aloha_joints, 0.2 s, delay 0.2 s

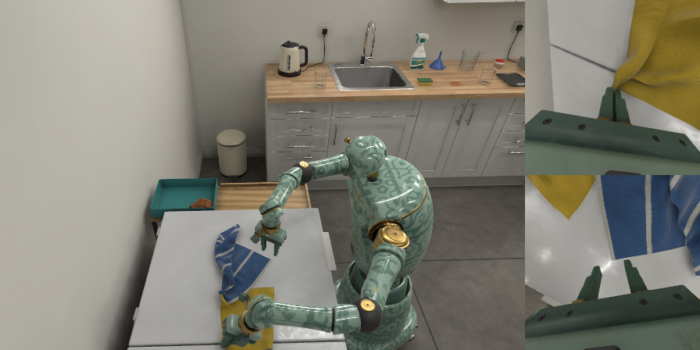R joints 117 -21 -88 46 -123 118 -32, 532 151 138, 2 -2 -100, 87 -50 3, 41. L joints 114 66 -98 75 -111 65 -96, 682 500 108, 58 1 -82, -82 -1 -58, 2. Torso joints 183. Base. Camera 560 1096 1238, 0 -79 -61, -100 1 -1
[1.990, 1.151, -1.712, 1.311, -1.937, 1.127, -1.667, 0.02, 2.044, -0.374, -1.537, 0.806, -2.143, 2.068, -0.563, 0.37, 0.183, 0.000, 0.000, 0.000]

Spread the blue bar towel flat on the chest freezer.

[1.990, 1.151, -1.712, 1.312, -1.937, 1.129, -1.668, 0.01, 1.951, -0.377, -1.566, 0.800, -2.165, 1.986, -0.519, 0.37, 0.183, 0.000, 0.000, 0.000]
